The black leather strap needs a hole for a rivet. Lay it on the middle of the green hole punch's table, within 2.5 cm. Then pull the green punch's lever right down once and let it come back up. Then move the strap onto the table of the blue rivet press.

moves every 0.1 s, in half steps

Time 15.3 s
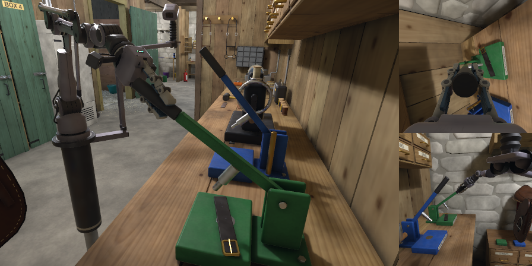C520 R484526363558558443449580530027

R548444489507500528500
R542456491505500524500
R536466493505500520540
R528478495504500514500
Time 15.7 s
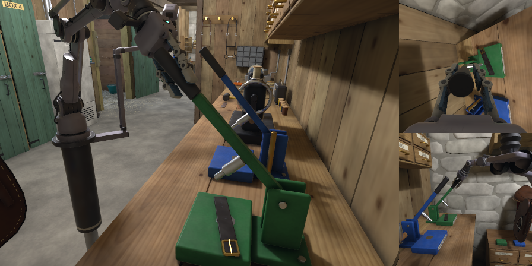C520 R493516361547570446435569533044

R518486496502500510500
R510492496
hold
R500500500
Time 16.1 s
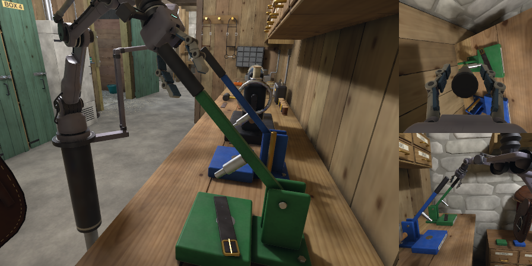C520 R495515360544572446433566534067

hold
R498496504
R490480516
R485470528500498504500
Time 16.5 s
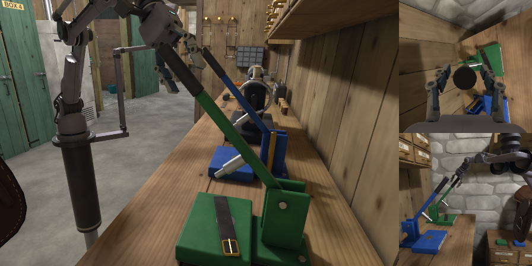C520 R493512362544572446433566534067

R513490536494494514500
R547522539485490524497
R563554532483490530500
R564576518485490530500
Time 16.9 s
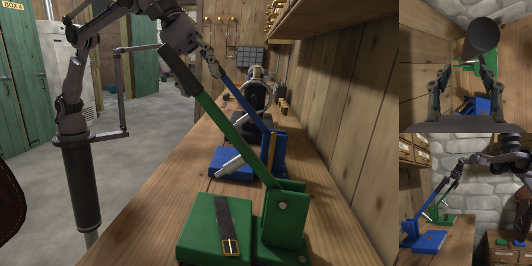C520 R503519369535573442420556523064

R554590509487490532500
R544598507487488534496
R532602505489488534500
R524606505493488532500
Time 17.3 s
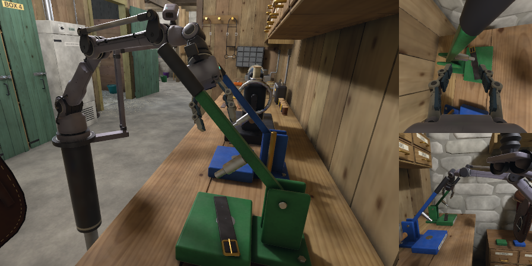C520 R511540371522575437407536511060

R518606502495488532500
R516606502495488534497
R516604502495488532500
R516602500497490530500
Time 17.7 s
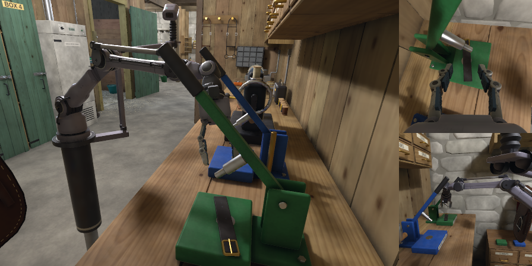C520 R515564371509576435401513501057

R510588496499492524500
R508572496502492518500
R506554494502496512500
R504536494502498506500
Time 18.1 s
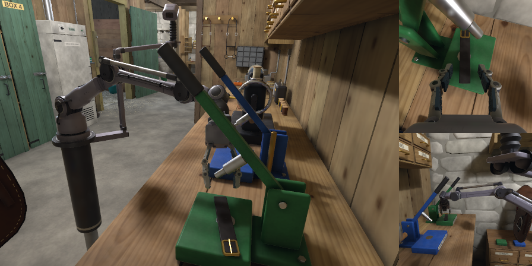C520 R516578370502577436400500497057

R502518496
R500506498500500500500
hold
hold
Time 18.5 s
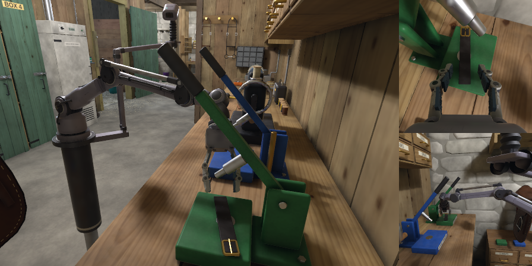C520 R517580370502577436400500496057

R502512492500500500497
R502524484500500500495
R502530484
R502530488
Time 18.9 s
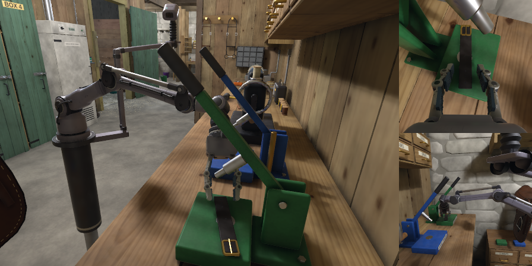C520 R517585367502577436400500496052

R500526492
R498520496
R500514500
R500510500500500500497
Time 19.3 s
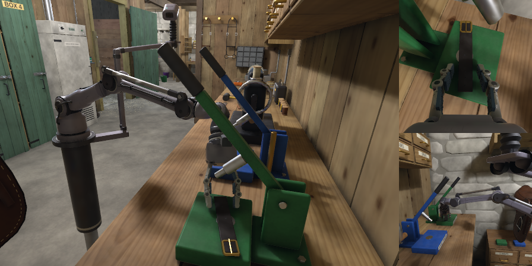C520 R517589367502577436400500496051

R500506500
hold
R500502500500500500490
R500502500500500500490
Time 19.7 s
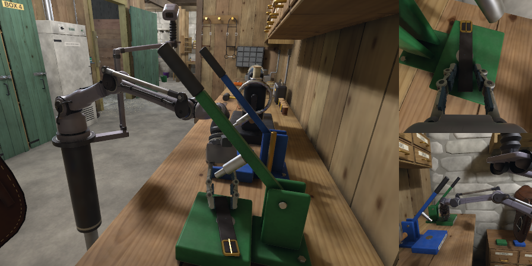C520 R517589367502576435400500496039

R500504500502500500460
hold
hold
R500504498500500500500
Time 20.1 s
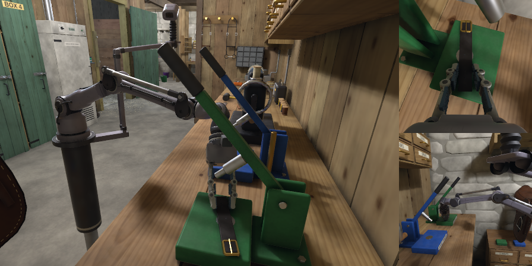C520 R517589367502577436400500496031

R500502498
R500492498
R500480498
R500472500
R500474500
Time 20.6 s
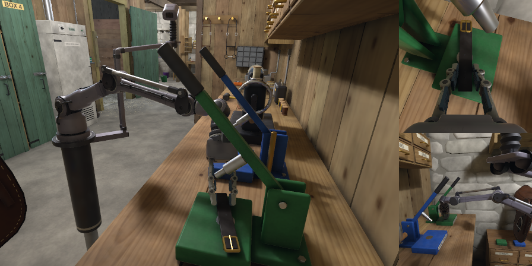C520 R517585366502577436400500496031

R500484500
hold
hold
hold
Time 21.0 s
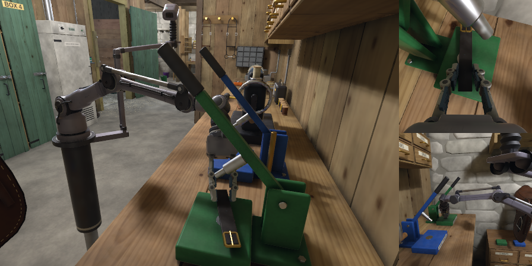C520 R517583366502577436400500496031

R492500516500484500500
R483500534500468500500
R475500549500454500500
R473500557500448500500
